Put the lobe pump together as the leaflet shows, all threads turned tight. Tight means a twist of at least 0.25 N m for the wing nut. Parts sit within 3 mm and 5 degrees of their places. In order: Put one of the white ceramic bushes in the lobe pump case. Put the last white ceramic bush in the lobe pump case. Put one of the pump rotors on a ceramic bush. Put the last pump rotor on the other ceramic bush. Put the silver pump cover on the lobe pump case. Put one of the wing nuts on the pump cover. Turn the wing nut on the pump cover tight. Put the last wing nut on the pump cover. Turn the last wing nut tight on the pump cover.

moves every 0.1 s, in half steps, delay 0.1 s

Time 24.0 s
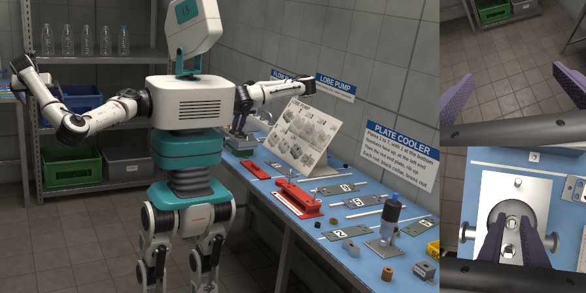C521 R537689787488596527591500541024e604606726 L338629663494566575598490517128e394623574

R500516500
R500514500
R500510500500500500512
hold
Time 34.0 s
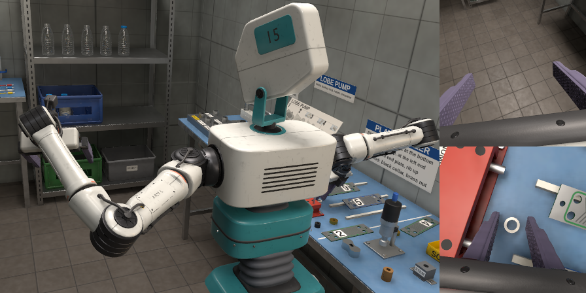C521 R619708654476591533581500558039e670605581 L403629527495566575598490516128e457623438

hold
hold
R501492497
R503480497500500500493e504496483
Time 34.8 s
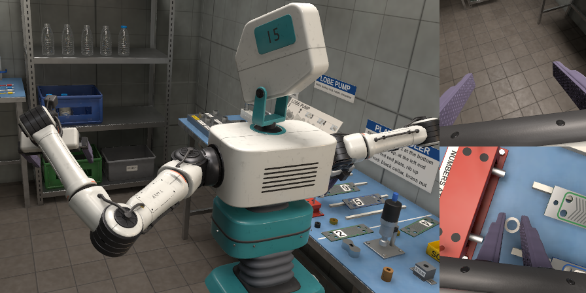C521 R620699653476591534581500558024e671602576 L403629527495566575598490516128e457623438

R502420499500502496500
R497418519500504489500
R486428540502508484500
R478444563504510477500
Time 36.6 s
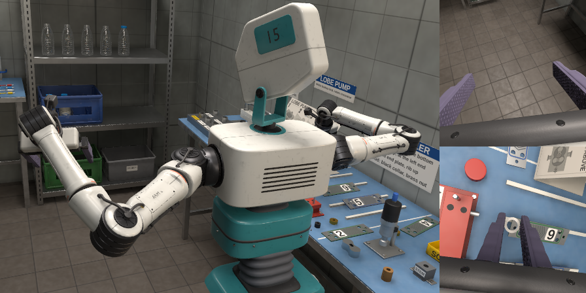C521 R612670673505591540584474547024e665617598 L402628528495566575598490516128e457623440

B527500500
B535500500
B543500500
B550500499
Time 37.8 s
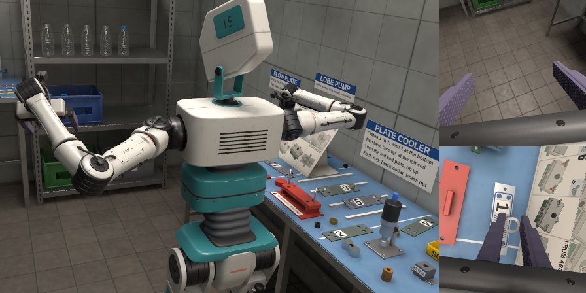C521 R584671734506592540584474547024e639617655 L374629590495566575598490516128e430623498

B561500500
B556500500
B551500500
B544500499
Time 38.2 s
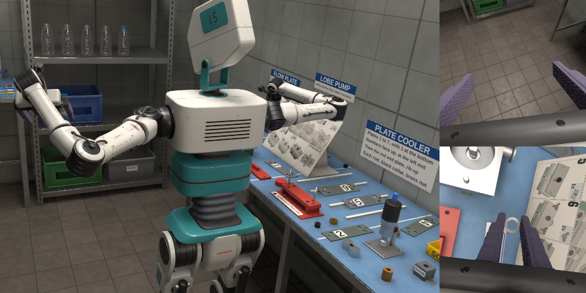C521 R572671761506592540584474547024e625617685 L361629617495566575598490516128e416623527

B537500499
B529500500
B520500500
B510500500
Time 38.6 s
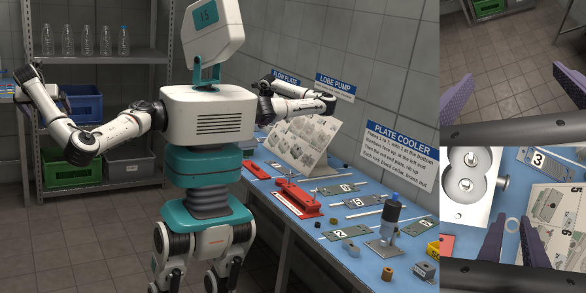C521 R567671773506592540584474547024e619617697 L356629630495567575598490515128e410623540

hold
hold
hold
hold
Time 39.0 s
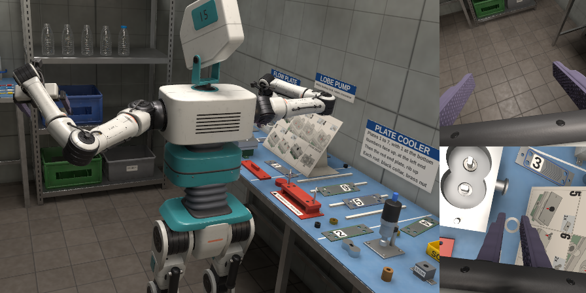C521 R567671773506591540584474547024e619617697 L356629629495566575598490515128e410623540

hold
hold
R460500503499502513500
R419502509497506525500
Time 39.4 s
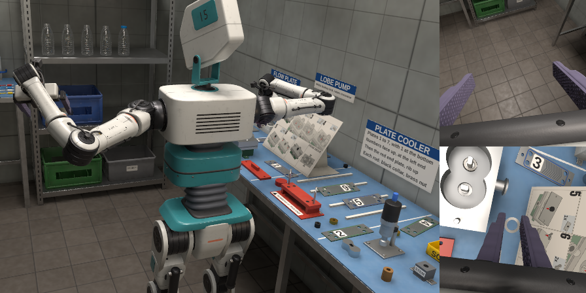C521 R566671773505592540585475547024e619617697 L356629630495566575598490515128e410623540

R409506511496508527500
R418510509498506527500
R431520506499504524500
R448532506499504518500
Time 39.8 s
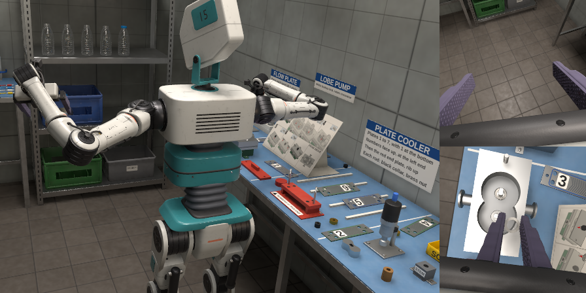C521 R547672775488592538590494543024e614626705 L356629630495566575598490515128e410623540

R471538503499502509500
R492540501
R499534498
R502524499
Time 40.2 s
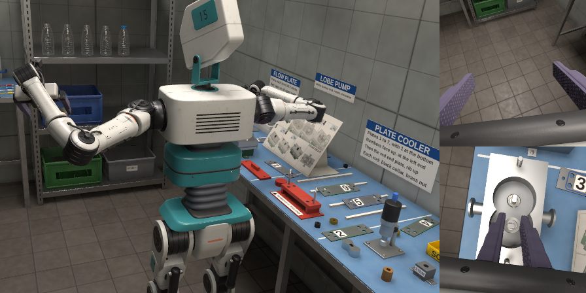C521 R542681776483591537591500542024e613629706 L356629630495566575598490515128e410623540

R500514500
hold
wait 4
R502498499
hold
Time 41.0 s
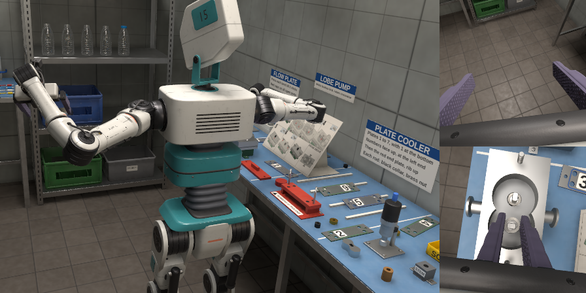C521 R542683776483591537591500542024e613629706 L356629630495566575598490515128e410623540

hold
hold
R500506500
R499510498498500501500
R499512498
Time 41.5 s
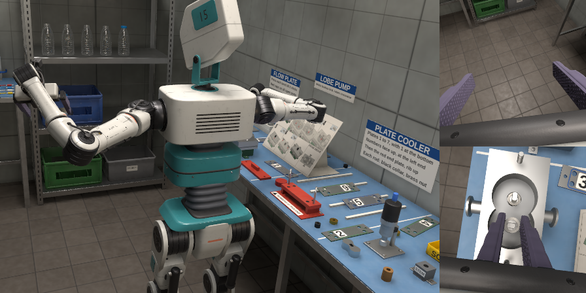C521 R542684776483591537591500542024e613629706 L356629630495566575598490515128e410623540

R500512500
R500512500
R500510500
R500506500
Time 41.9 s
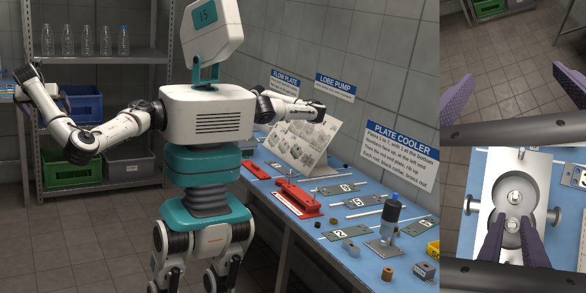C521 R542686776483592536591500542024e613630706 L356629630495566575598490515128e410623540

hold
hold
R500508500
R500516500
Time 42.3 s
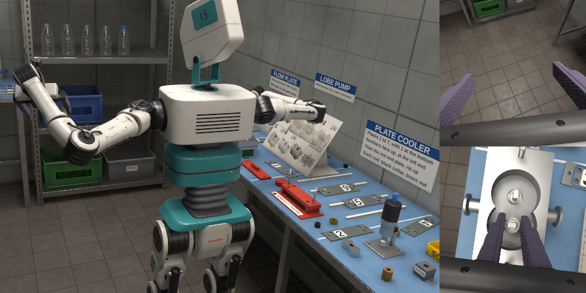C521 R542687776483591537591500542024e613630706 L356629630495566575598490515128e410623540

R500520500
R500516500
R499512498
R499510498500500500512
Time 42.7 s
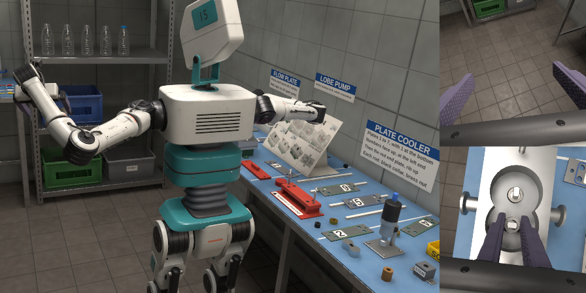C521 R542691776483591537591500542024e613630705 L356629630495566575598490515128e410623540

hold
R500502500
hold
hold
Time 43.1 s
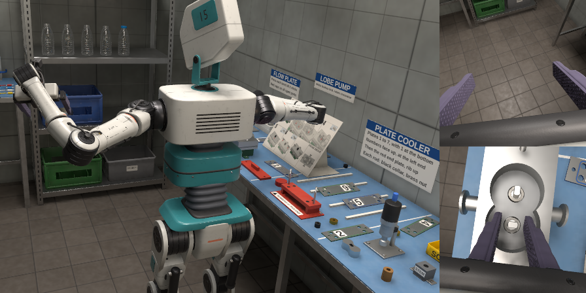C521 R542692775483591537591500542036e613630705 L356629630495566575598490515128e410623540

hold
R500480500
R500454500
R500432500
R507422497500502500500
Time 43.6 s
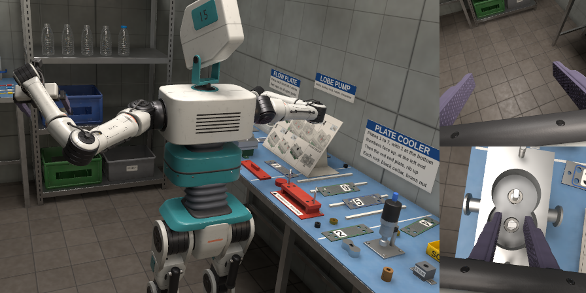C521 R542683775483591537591500542036e613629706 L356629630495566575598490515128e410623540

R539430484497512499500
R570448470494520496500
R587464459493526494500
R592478456495528493514
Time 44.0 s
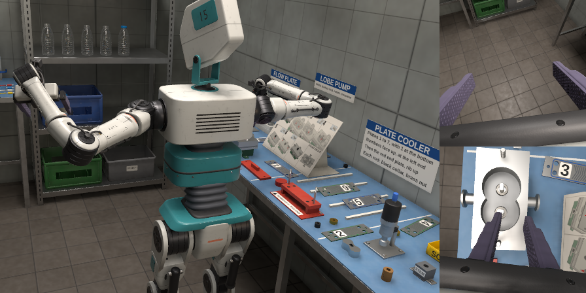C521 R555671770490593536596499529036e619617698 L356629630495566575598490515128e410623540

R594482456496530495500
R595484453496530495500e517424418
R596482455495530493500e509436421
R594482456497528493500e502444424
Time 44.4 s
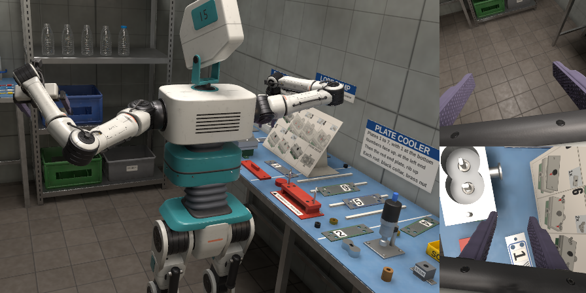C521 R573667761500594535599496510050e623603684 L356629630495566575598490515128e410623540

R594484456497528493500
R596482455500530494500
R596482455501530493500
R594482456501530493500
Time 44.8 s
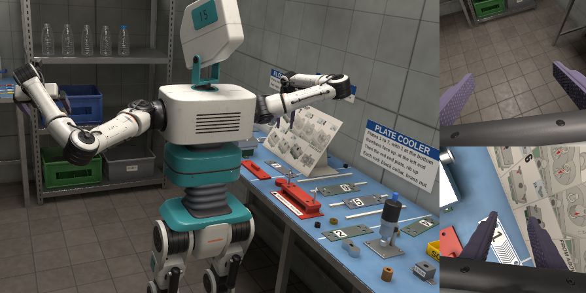C521 R597663750514593533598491485050e622589662 L356629630495566575598490515128e410623540

R594480456501530493500
R589482458501528493500
R556490473500516494500
hold
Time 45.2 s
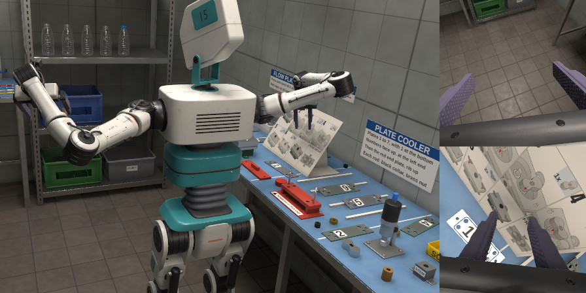C521 R614660742523592531594488467050e620585651 L356629630495566575598490515128e410623540

R501500502499500498500
hold
hold
B504500500
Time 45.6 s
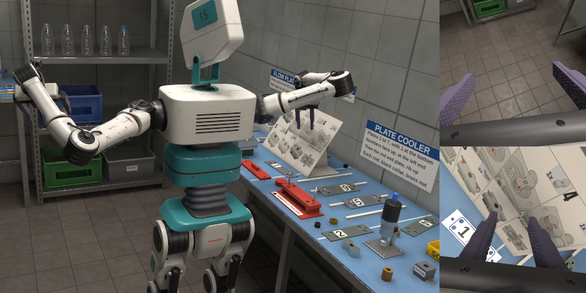C521 R615659742524592530593486467050e619585651 L356629630495566575598490515128e410623540

B511500500
B520500500
B529500500
B536500500
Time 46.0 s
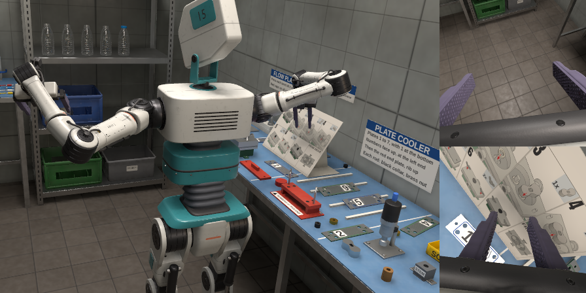C521 R612659747524592530593486467050e617585655 L353628635495566575598490515128e408623544

B543500501
B549500501
B555500501
B560500500
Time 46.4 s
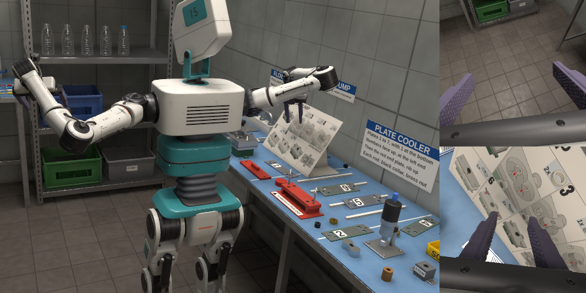C521 R602659769524592531593486467050e607585677 L343629656495566575598490516128e398623567

B564500500
B566500500
B568500501
B569500501
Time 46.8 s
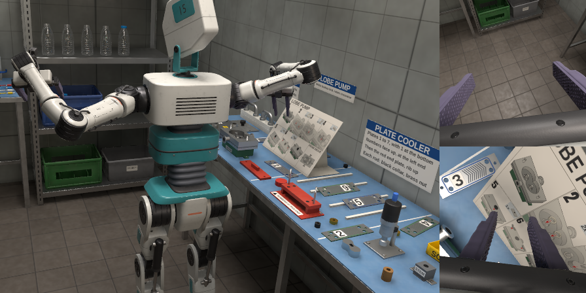C521 R590659795524592530593486467050e595585704 L331629682495566575598490516128e386623593

B569500501
B569500501
B567500500
B563500500
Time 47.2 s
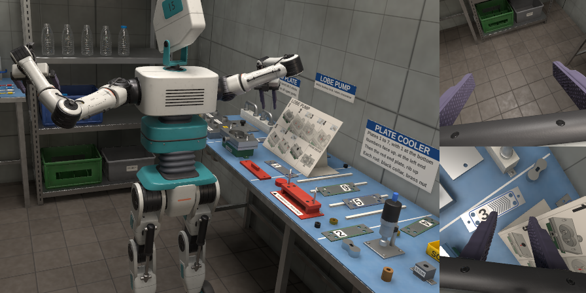C521 R577659824524592530593486467050e582585732 L318629710495566575598490516128e373623620

B559500501
B555500501
B549500500
B543500500
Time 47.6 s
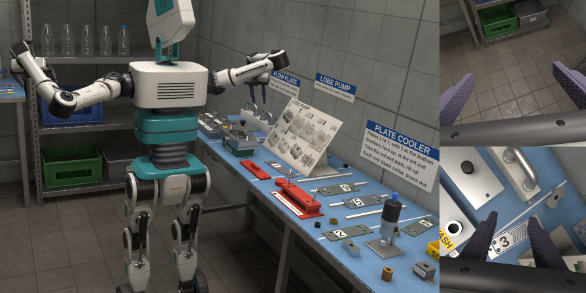C521 R567660844524592530594486467050e574585750 L309629729495566575598490516128e365623638

B536500500
B528500500
B520500500
B512500501
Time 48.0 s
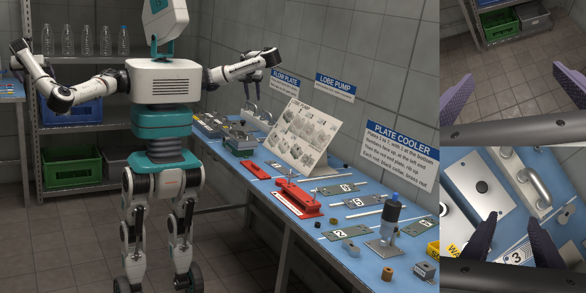C521 R561660857524592530594486467050e567585764 L303629743495567574598490516128e358623653

hold
hold
R507502497500502500500 B500500500
R539514491500512504500
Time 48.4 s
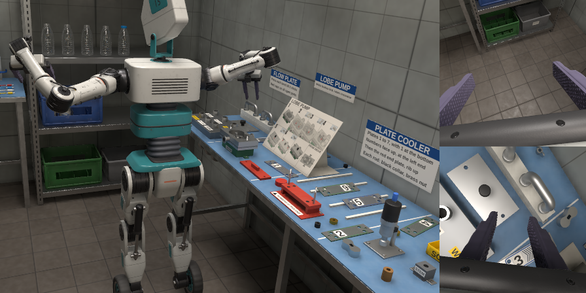C521 R561660859524592530593486467050e565585767 L302629744495566575598490516128e357623655

R574528485499522509500
R589534481498526512500
R592536478498526512500
R591534479499526509500
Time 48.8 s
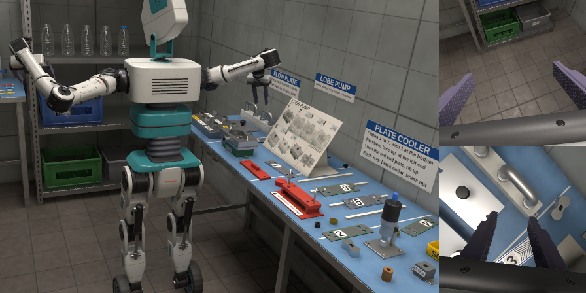C521 R579667855521594525587493451050e566587765 L302629744495566575598490516128e357623655

R591534480499528509500
R591534480499528509500
R589534479499528507500e512526514
R585536481496526506500
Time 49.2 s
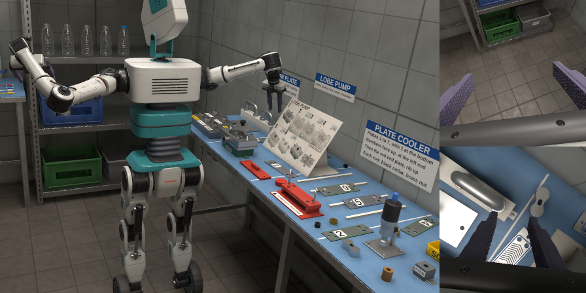C521 R598674851519596520575499434050e568591767 L302629744495566575598490516128e357623655

R578540484498524505500
R559546487500518504500
R539552491499512503500
R519552494
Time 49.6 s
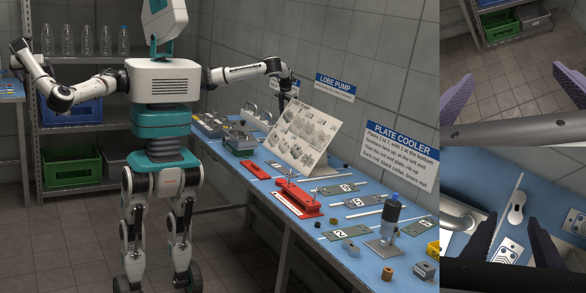C521 R612685848517597515565501424050e570597772 L302629744495566575598490516128e357623655

R506546500499502498500
R500526500
hold
hold
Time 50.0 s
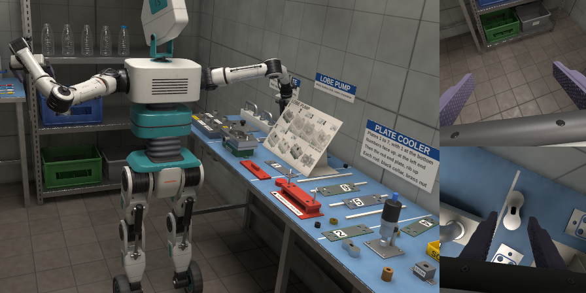C521 R612691848518597515564500423050e571598774 L302629744495566575598490516128e357623655

hold
R506528504
R512556508
R513562510e509534522
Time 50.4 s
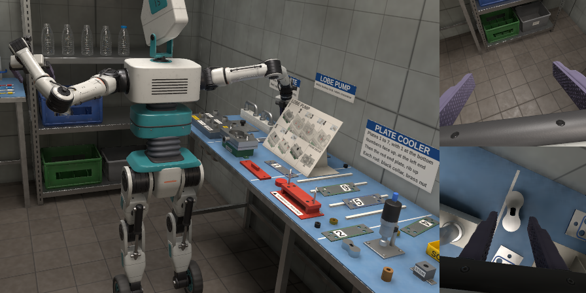C521 R614697849518597515564500423050e572601777 L302629744495566575598490516128e357623655

R511550506e507530519
R509538505e504518520
R506530504
R503516503
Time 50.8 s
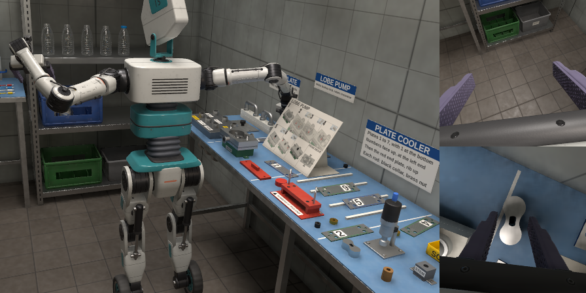C521 R616706850518597515564500423050e573606781 L302629744495566575598490516128e357623655

hold
hold
R499500498500500500465
hold
R500500500
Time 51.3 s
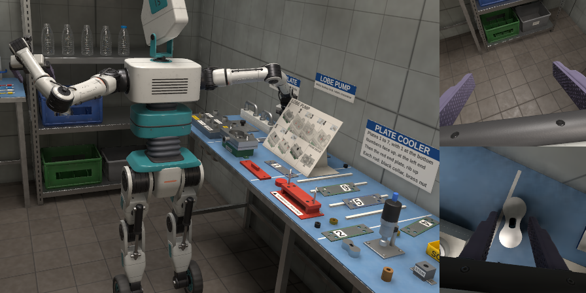C521 R616707850518597515564500423049e573606781 L302629744495566575598490516128e357623655

hold
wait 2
R500496500
R499484498
R497468499
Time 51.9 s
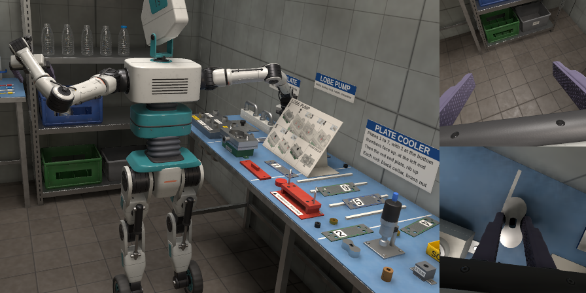C521 R616706850518597515564500423031e573605781 L302628744495566575598490516128e357623655

R497450497
R493434494
R493420494
R490412496e492474469
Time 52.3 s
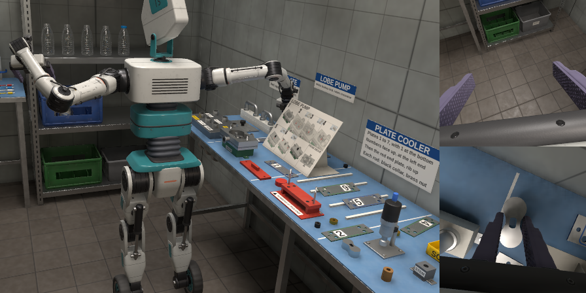C521 R615693849518597515564500423031e572600776 L302628744495566575598490516128e357623655

R475410503503500501500
R459412516506500500500
R444420527506500498500
R434430533508500499500
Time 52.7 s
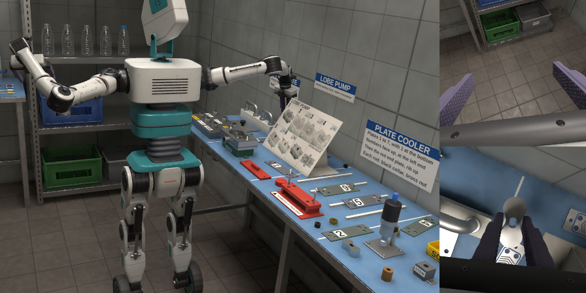C521 R608676851519597517564501423031e570595771 L302628744494566575598490516128e357623655

R426438536508500499500e492480490
R426438536508500499500
R427438538508500499500
R427438538508500499500
